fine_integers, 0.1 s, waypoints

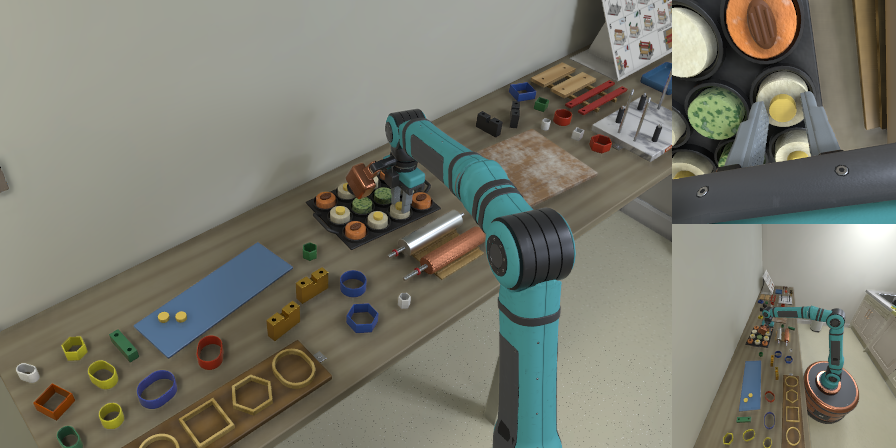R 573 -510 43, 0 0 -100, -88 47 0, 31. Camera 79 742 1181, 35 -65 -67, -88 -48 0
57310,-51030,4258,16136,-26946,-9,3112

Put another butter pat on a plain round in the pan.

57505,-50729,6188,16063,-27026,-55,3112
